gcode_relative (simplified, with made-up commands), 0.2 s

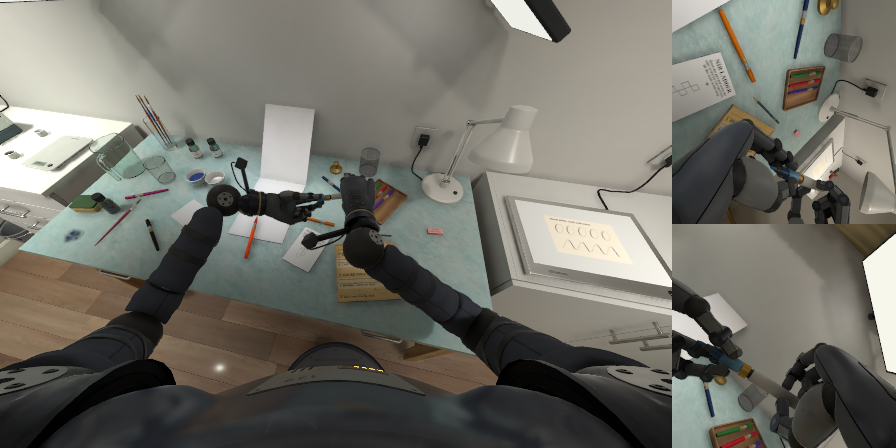R 517 -39 263, 64 -9 -76, 77 12 63, 3, tips 18 34 106, 18 58 108, 7 45 63, -10 43 56, -21 40 52. L 511 47 252, 3 -98 17, -34 15 93, 5, tips 15 -33 124, 24 -53 126, 6 -54 125, -10 -40 61, -20 -36 57. Base. Head 0 55. Camera 122 0 700, 57 0 -82, 0 -100 0

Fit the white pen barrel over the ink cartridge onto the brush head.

T1 G91 G1 X-0.6 Y0.1 Z-1.2 A-0.1 B7.0 C-1.5 S0.0
T2 G91 G1 X0.3 Y0.3 Z-0.2 A-0.2 B-9.5 C2.0 S0.0
